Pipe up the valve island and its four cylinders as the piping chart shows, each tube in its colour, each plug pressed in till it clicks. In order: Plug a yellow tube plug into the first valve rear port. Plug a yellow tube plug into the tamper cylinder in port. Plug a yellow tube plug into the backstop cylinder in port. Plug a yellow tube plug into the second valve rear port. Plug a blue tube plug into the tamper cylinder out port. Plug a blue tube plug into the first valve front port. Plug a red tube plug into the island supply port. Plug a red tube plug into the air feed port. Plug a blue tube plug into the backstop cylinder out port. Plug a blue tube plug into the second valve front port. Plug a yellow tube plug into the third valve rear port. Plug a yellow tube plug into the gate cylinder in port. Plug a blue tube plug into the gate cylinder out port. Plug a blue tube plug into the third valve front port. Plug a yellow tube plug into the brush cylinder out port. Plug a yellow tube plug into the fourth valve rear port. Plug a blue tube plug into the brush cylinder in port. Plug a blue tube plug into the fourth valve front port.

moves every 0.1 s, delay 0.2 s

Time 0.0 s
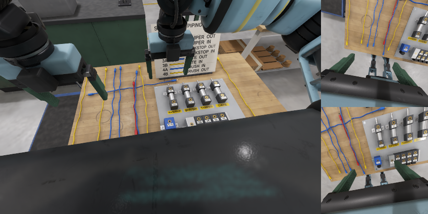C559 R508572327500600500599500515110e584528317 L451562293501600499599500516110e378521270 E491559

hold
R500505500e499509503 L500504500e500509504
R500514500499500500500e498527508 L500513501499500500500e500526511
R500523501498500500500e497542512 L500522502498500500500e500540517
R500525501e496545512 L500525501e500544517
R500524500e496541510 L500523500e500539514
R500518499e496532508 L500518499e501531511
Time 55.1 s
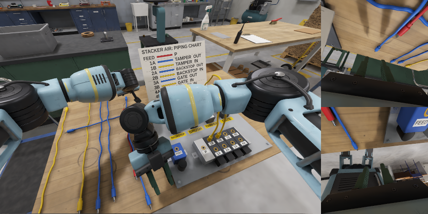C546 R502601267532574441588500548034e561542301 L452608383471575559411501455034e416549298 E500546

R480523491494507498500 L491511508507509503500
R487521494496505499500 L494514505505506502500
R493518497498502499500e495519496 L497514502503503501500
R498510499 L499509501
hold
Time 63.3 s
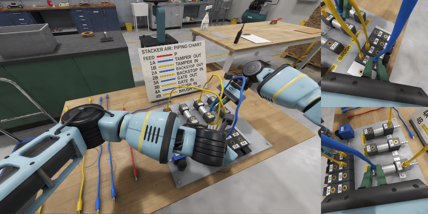C546 R564603347439576478467501594013e613556284 L557603300553576537557500418013e452566297 E500546

R500506500 L500506500
R500505500 L500505500
R500505500 L500505500
R500503500 L500503500
hold
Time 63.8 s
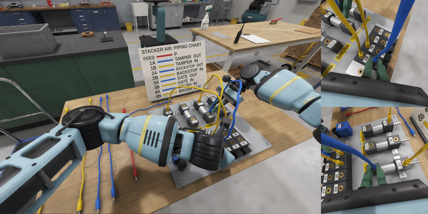C546 R564607348439576478467500594013e612558284 L557607300554576537557500418013e452567297 E500546

hold
R500503500 L500503501
R500505500 L500505501
R500506500 L500506501
R500507500 L500508501
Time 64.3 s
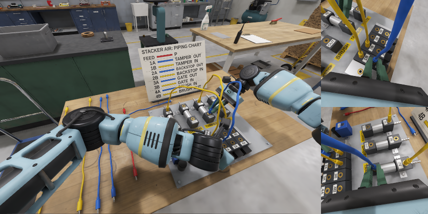C546 R564607348439576478467500594013e612558285 L557608300554575538557500418013e452568297 E500546

R500507500 L500507501
R500509500 L500509501
R500510500 L500510501
R500512500499500499500 L500512501
R500512500 L500513501
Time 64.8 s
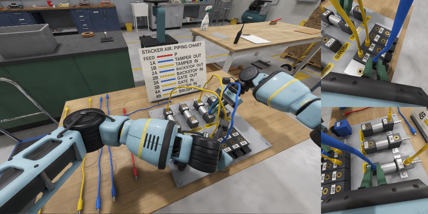C546 R564609348438576478467500594013e612559285 L557609300555574538557500418013e451569297 E500546

R500510500
hold
hold
R500504500 L500504500499500501500
R500500501500500500500 L500500500500500500500
L500499500
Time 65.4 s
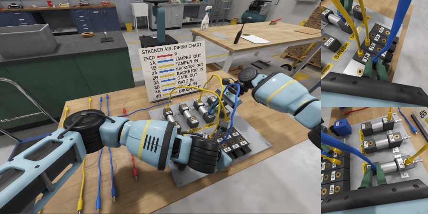C546 R564610348438575478467500594013e611560285 L557610301555574538557500418013e451570296 E500546

R500499500
hold
hold
R500499501500500500510 L500499500501500500510
R500499501500500500509e499496501 L500499500501500500509
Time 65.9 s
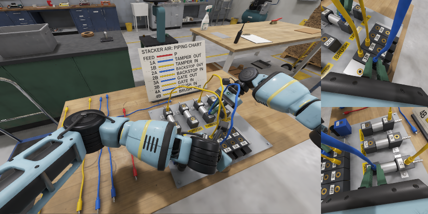C546 R564610348438576478467500594013e611560284 L557610300555574538557500418013e451570296 E500546

hold
hold
hold
hold
R509491503 L492492495
R519482504500501499500 L483483490499501500500
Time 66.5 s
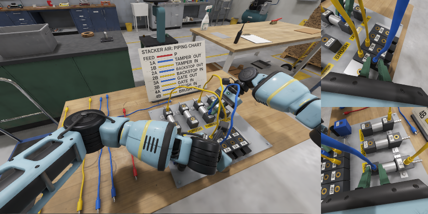C546 R564610348438576478467500594022e611559285 L557610300555574539557501418022e451570296 E500546

R522473496501504496500 L475480493499505501500e476484507
R521470485502508493500 L471483500498509504500
R517470475502511491500 L471489507497512506500
R511474468502512489500 L473495512496514507500
R508475466502513488500e533479463 L473497515497515507500
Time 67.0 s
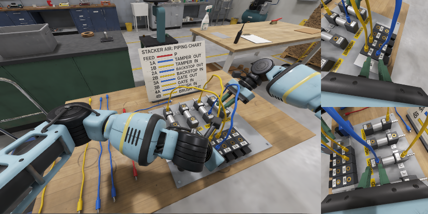C546 R573599346442579483473500596022e619553280 L547602298556576534551501414022e441564298 E500546

R507475464501513488500 L473497516497515507500
R507474463500513488500 L472497517497515507500
R506474464500513488500 L472497517498515507500
R504474463499513488500 L471498518498515508500
R502474462498513487500 L470497519499515508500
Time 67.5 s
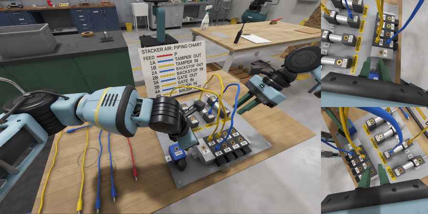C546 R578584327459591499498500600022e636543260 L531600306552584514525501403022e425555299 E500546

R498476464497513487500 L470497520499515508500
R494478466497513487500 L470498521500515508500e490491498
R491480466496513487500 L470498522500516508500e493490499
R488483467495512487500 L471497522501515508500e497491500
R487486470494511488500 L473497521501514508500e499494500
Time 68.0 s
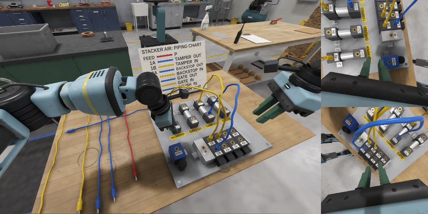C546 R578572309480598505522500598022e640537252 L517598315543590500499500400022e417550298 E500546

R487487474495511489500 L476497520501513507500e500493500
R489490478495509491500 L480499517502511506500
R491493483496507493500 L484499513502508505500
R494496490 L491499507501504503500
R498499496499501499500
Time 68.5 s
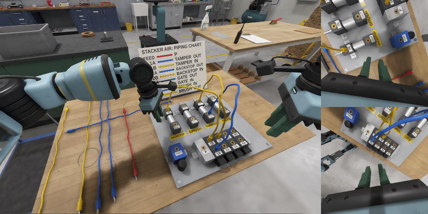C546 R571563291504600498544500590022e635529259 L501597328528596492471500404022e416546298 E500546

L500500500500500500500
hold
hold
B498504500
B496512499
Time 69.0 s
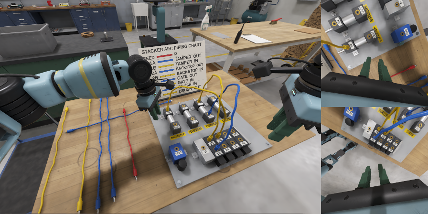C546 R570562289507600496547500588022e634528261 L499596329526596491467500406022e416545298 E500546

B493520499
B490526499
L498500500 B489528498
B490527498
R501500501 B491522499
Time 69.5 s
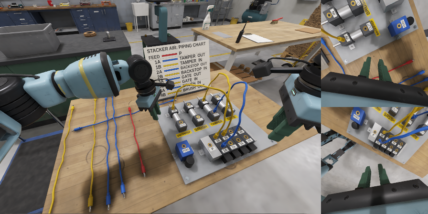C546 R570562289507600496547500588022e636528262 L499597329525596491467500406022e418545299 E500546

B494516499
hold
hold
hold
hold
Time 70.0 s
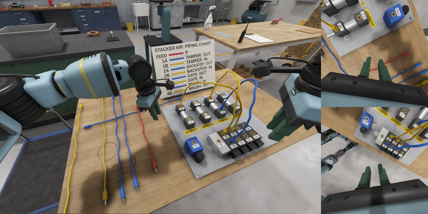C546 R570562289507600496547500588022e635528261 L499596330526596492467501406022e417545299 E500546

hold
hold
hold
hold
R490506499498503497512 L495500506501504502512
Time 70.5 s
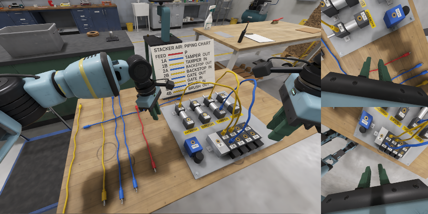C546 R570562289507600496547500588022e634528261 L499597330526596492467500406022e416545298 E500546

R478513498497506494500e480489524 L489500512501508504500
R469518499495509492500e471485532 L484500518502511506500
R464521498494511491500e463489538 L481499521503513507500
R460524497493512490500e456496542 L480499522504514507500
R459525498492512490500e450502541 L480500522504515507500
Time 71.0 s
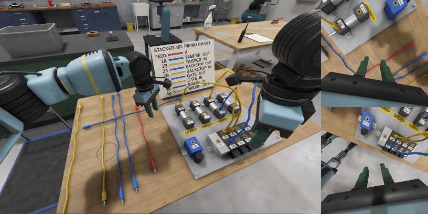C546 R559568288516598489557500582034e626524270 L493596336518598491455500411034e418544299 E500546

R458525499491512490500e448505537 L480500523505515507500
R458525499491512491500e449508531 L480500523506514507500
R458525499491512492500 L481500522506514507500
R457525499491511492500 L482500521506515507500
R457525500490511493500 L482499522507515506500
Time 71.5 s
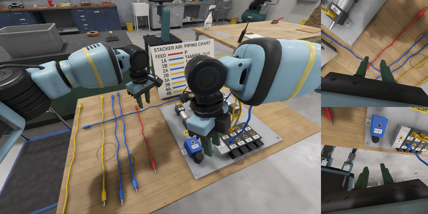C546 R536582287529590468574500567034e599525291 L482596348503600497432500427034e421541299 E500546

R458526501490512494500 L483501521507514505500
R457526501490512494500 L484501521507514505500
R458527501490511494500e453525505 L485502520508514505500
R460528502490511495500 L485504519508513504500
R463528502491510496500 L486506517507512504500
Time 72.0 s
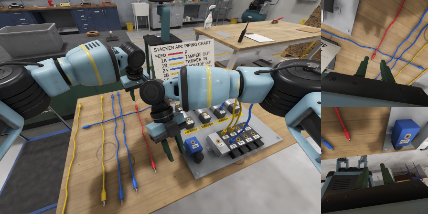C546 R512596287531577444587500549034e571538301 L473596360493599511414500449034e422540300 E500546

R470527502492508497500 L489510514506510503500
R477525502494506498500 L492511511505507502500
R486522501497504499500 L495513506503504501500
R493517500498502500500 L498513503501503500500
R498509500 L499508501
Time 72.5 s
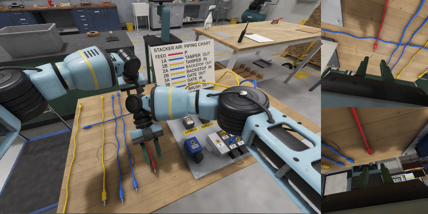C546 R496610289527565429593500536034e550553299 L467601368491597523406500465034e419542299 E500546

R500503500
hold
hold
R500505502500500500488
R500510503
R500512502
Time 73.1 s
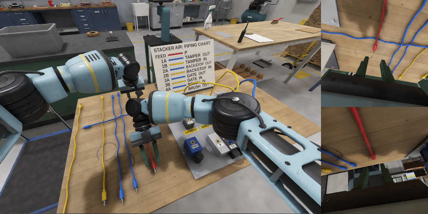C546 R494615289526564428594500534034e547557298 L466605368492597524405500468034e418544299 E500546

R501511502501501500500e498502500
R501511501
R500510501
R499507500
R500504500
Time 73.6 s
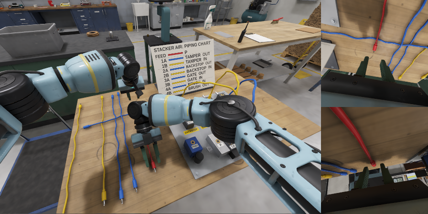C546 R494620290525565428594500533030e546559297 L466604368492597524405500468034e418544299 E500546

hold
hold
hold
R500500500500500500478
hold
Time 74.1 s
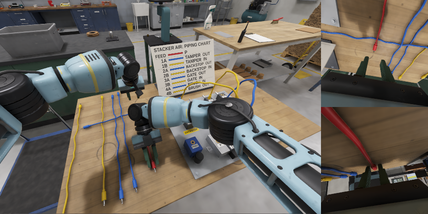C546 R494623290525565428594500533022e545561297 L466604368492597524405500467034e418544299 E500546

hold
hold
hold
hold
R499496501503499503500 L500500500501500500500
R499493502507499505500
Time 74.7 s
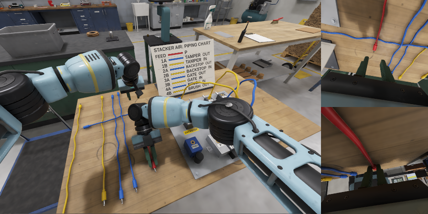C546 R494623290525565428594500533012e546561297 L466604368492597524405500467034e418544299 E500546

R499492503510499507500 L500501500502500501500e501496501
R499492503512498509500 L500502500503500501500
R499493503513498510500 L500502500503500501500
R499495503513498511500 L500502500503500501500
R499495503512498512500 L500502500504500502500
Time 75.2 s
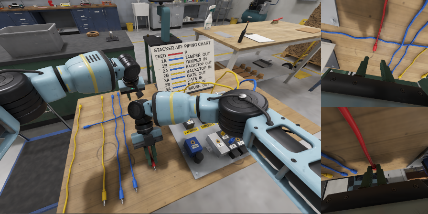C546 R494619291520577439593505536012e552555299 L466605368491596527405500468034e418543299 E500546

R499496504512497512500e522485502 L500503500504500502500
R499497504512497512500 L500503500505500501500
R499497503512496512500 L500503500506500501500
R499498503511496513500 L500504500508500503500
R499498503510496513500 L499505500510500504500
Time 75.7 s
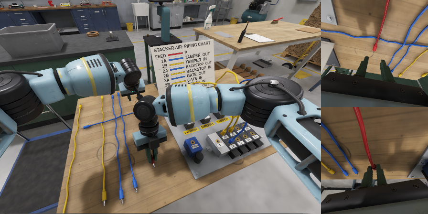C546 R493617293503592460589515543012e565547301 L466606368488593534405500467034e416543298 E500546

R500498503508497511500 L499506500513500505500
R500498502506497508500 L499507500515500505500
R499499501503498504500 L500508500515500505500
L500507500515500505500
R500500500 L500507500514500505500
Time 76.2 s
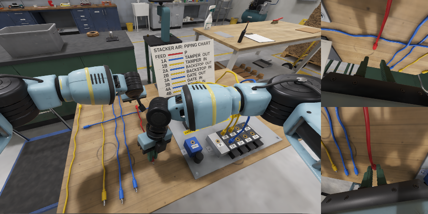C546 R493616294485596476581525552012e576546300 L466609368482583553405500467034e414544298 E500546

L500507500511500504500
R501500500501500500500 L501508500508500503500
R500500500 L500508500506500502500e504504501
L499505500503500501500
hold
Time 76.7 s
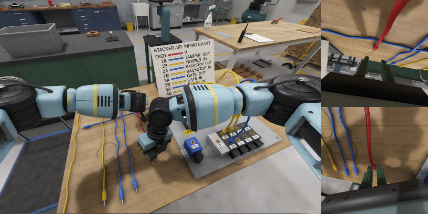C546 R493616294485596477581525553012e576545300 L466614368475567570406500467034e415548298 E500546

L500500500
hold
L500501500499500500488
L501503501496500499500
L502506501492500497500
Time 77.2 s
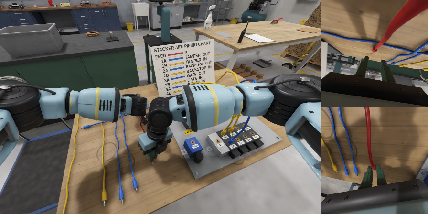C546 R493616294485596478581525553012e576545300 L466615368475564572406500467034e416549298 E500546

L502508500490501496500
L502508500490501497500
L502507501490500497500
L502507501491500497500
L501509500494500498500
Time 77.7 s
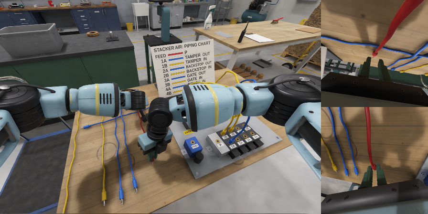C546 R493616294485596478581525553012e576545300 L466618369478574564405500468022e416549298 E500546

L501509500
L500507499
L500505499
hold
hold
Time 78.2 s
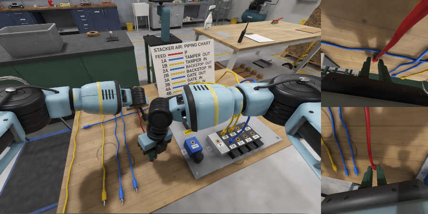C546 R493616294485596478581525553012e576545300 L467622369481581555405499468022e417551298 E500546

hold
L499500501500500500478
hold
L500500500
hold
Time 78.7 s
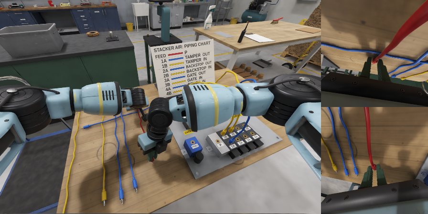C546 R493616294485596478581525553012e576545300 L467623369481581556405499468013e417551298 E500546

hold
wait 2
R500489502 L500488498
R500478503 L502477496499500499500
R505476505504500501500e510482498 L507477490494498497500
R511481506508500503500e518481496 L511485485489496496500
